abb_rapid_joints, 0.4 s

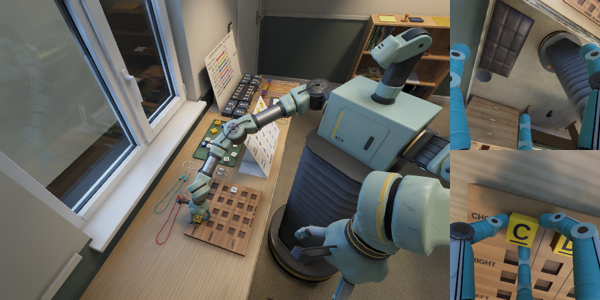R joints 73 25 -107 46 -109 64 -10, 647 -297 844, 15 -4 -99, -94 -30 -13, 44, tips 0 -32 147, 26 14 147, -25 13 146. L joints 126 25 -107 63 -109 131 -101, 560 210 1352, 0 0 -100, 0 -100 0, 142, tips 0 82 147, 71 -41 147, -71 -41 147. Torso joints 492. Base. Camera 776 196 1820, -37 -58 -73, -81 59 -6
T_ROB_R: MoveAbsJ [72.9,25.4,-106.6,45.7,-108.7,64.0,-10.1], vmax, fine, tool0;
T_ROB_R: g_MoveTo 44.4;
T_ROB_R: Set_thumb [0.0,-32.2,146.8];
T_ROB_R: Set_index [26.2,14.3,147.0];
T_ROB_R: Set_middle [-25.4,13.1,146.4];
T_ROB_L: MoveAbsJ [125.8,25.4,-106.9,63.4,-108.6,130.6,-100.7], vmax, fine, tool0;
T_ROB_L: g_MoveTo 142.1;
T_ROB_L: Set_thumb [0.0,82.0,146.6];
T_ROB_L: Set_index [71.1,-41.1,146.5];
T_ROB_L: Set_middle [-71.1,-41.1,146.5];
Set_torso [491.9];
Set_base [0.0,0.0,0.0];

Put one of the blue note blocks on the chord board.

T_ROB_R: MoveAbsJ [75.2,27.5,-107.4,50.4,-109.7,65.4,-8.0], vmax, fine, tool0;
T_ROB_R: g_MoveTo 52.3;
T_ROB_R: Set_thumb [0.0,-34.3,146.8];
T_ROB_R: Set_index [30.0,16.4,147.0];
T_ROB_R: Set_middle [-29.8,16.2,146.2];
Set_base [0.0,0.1,0.0];
